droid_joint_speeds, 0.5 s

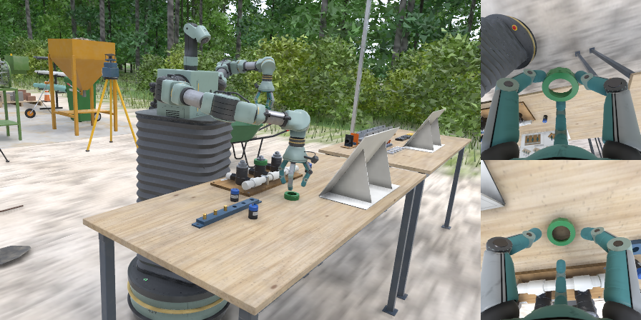R joints 85 29 -95 71 -121 98 -22, 597 -201 60, -1 0 -100, -82 -57 0, 70, tips 0 -43 146, 38 22 147, -38 22 147. L joints 57 115 -45 120 -111 117 63, 219 535 261, 0 0 -100, -2 100 0, 53, tips 0 33 146, 30 -17 146, -30 -18 146. Torso joints 348. Base. Camera 922 -1572 484, -36 90 -24, 92 38 6

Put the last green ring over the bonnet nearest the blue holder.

[-0.01, -0.01, -0.03, -0.01, 0.01, -0.04, -0.19, 0.51, 0.000, 0.000, 0.000, 0.000, 0.000, 0.000, 0.000, 0.000, 0.000, -0.10, -1.02, 0.54, 0.40, -0.73, 0.94, 0.66, 0.73, 0.000, 0.000, 0.000, 0.000, 0.000, 0.000, 0.000, 0.000, 0.000, 0.001, 0.000, 0.000, 0.000]
